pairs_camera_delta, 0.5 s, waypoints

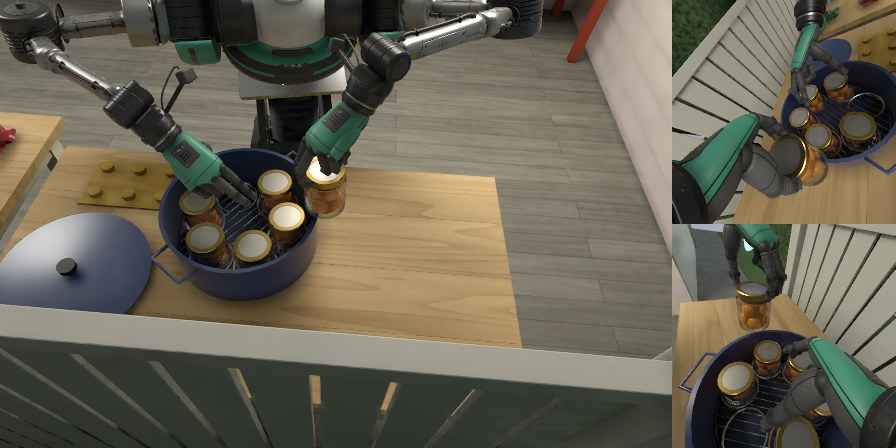R -202 -84 893, 32 30 90, 65 62 -44, 96, tips 15 -12 123, 23 105 124, 6 105 126, -9 40 66, -21 39 60. L -20 -98 829, -2 59 81, 80 -48 36, 66, tips 15 -6 125, 24 -86 126, 6 -87 125, -10 -43 56, -22 -41 51. Base. Camera 854, 2 -59 -81

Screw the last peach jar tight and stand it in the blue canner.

R: position x=+43 y=-16 z=+13 rotation rx=+16.5 ry=+18.5 rz=-9.5 thumb thumb_x=+0 thumb_y=+0 thumb_z=+0 index index_x=+0 index_y=+0 index_z=+0 middle middle_x=+0 middle_y=+0 middle_z=+0 ring ring_x=+0 ring_y=+0 ring_z=+0 little little_x=+0 little_y=+0 little_z=+0 | L: position x=-70 y=-64 z=+43 rotation rx=+1.2 ry=-25.5 rz=-34.5 grip=-14 thumb thumb_x=+1 thumb_y=-27 thumb_z=-3 index index_x=-2 index_y=+12 index_z=+0 middle middle_x=+0 middle_y=+15 middle_z=-3 ring ring_x=+0 ring_y=+0 ring_z=+0 little little_x=+0 little_y=+0 little_z=+0 | base forward=+0 left=+0 turn_left=+0.0
